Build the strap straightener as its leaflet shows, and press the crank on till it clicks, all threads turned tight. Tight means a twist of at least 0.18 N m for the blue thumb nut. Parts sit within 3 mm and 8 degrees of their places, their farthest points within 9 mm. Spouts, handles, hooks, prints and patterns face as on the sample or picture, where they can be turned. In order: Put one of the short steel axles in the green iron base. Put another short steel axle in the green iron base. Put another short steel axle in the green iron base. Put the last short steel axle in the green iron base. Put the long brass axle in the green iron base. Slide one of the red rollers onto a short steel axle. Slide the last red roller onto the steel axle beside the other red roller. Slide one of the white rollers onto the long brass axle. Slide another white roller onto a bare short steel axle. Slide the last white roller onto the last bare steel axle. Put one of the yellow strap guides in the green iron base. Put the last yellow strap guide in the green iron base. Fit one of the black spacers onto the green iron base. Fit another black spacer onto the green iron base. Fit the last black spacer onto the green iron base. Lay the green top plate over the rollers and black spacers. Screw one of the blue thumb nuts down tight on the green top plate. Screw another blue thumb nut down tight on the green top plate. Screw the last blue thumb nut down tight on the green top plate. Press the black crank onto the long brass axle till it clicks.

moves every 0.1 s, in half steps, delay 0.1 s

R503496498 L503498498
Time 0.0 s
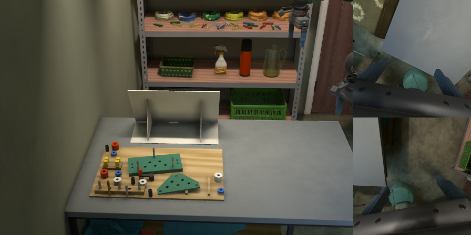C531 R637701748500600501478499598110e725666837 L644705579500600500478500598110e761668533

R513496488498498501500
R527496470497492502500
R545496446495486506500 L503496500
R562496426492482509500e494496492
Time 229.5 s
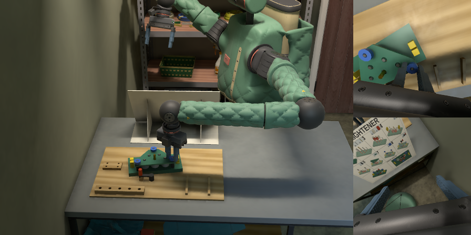C531 R474700741482590461408499540110e456646886 L491763606500600500569500428025e618708602

L502496503500584500500e487500500
L502496503500554500500
L502496503500524500500
hold
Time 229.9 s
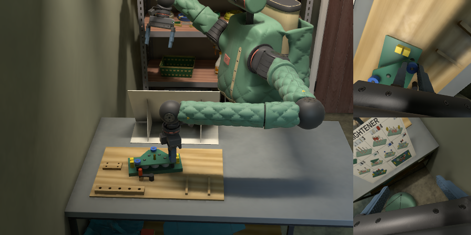C531 R474700741482590461408499540110e456646886 L491764606500600500526500403025e618708602

hold
L502496503499498498510
L502496503499498498504
hold
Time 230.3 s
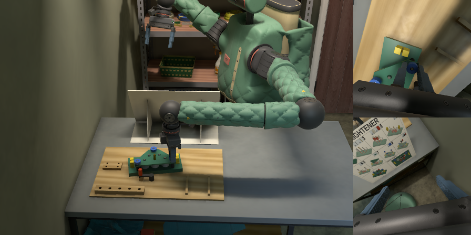C531 R474700741482590461408499540110e456646885 L491764606500600500523500403027e618708602

hold
hold
hold
L500496503500496500500
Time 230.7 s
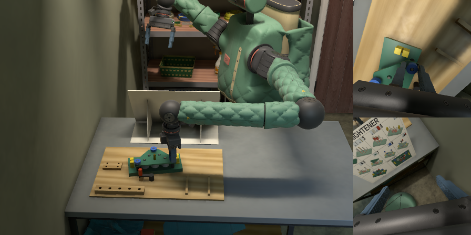C531 R474700741482590461408499540110e456646885 L491764606500600500523500403029e618708602

L500496503500478500500
L501496502500452500500
L501496502500420500500
L502496503500398500500e490496500
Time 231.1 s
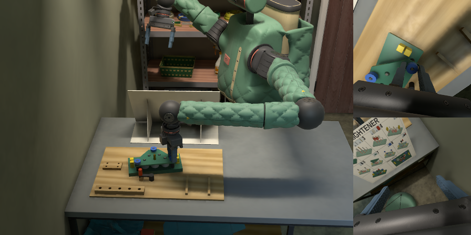C531 R474700741482590461408499540110e456646885 L491763606500600500545500411029e617708602

L501496504500386500500
L500496503498384501500e493494500
L501496502500384500500
L501496502500384500500e490496500
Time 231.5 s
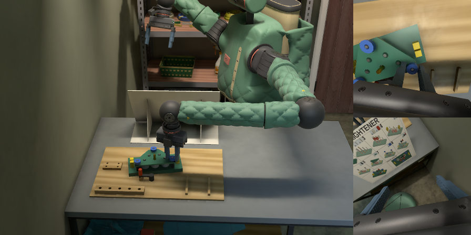C531 R474700741482590461408499540110e456646885 L491764606500600500596500471029e618708602

L501496502500384500500
L501496502499384498500e486492501
L502496503500382500500
L500496503500382500500
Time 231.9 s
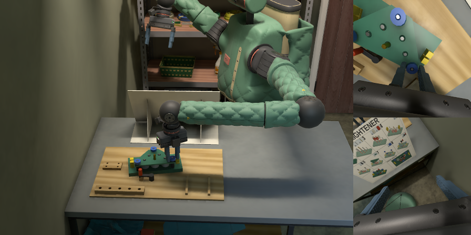C531 R474700741482590461408499540110e456646885 L491764606500600500586500551029e618707602

L501496502500384500500e490494500
L501496502500384500500
L501494504500384500500
L501496504500382500500e486494501
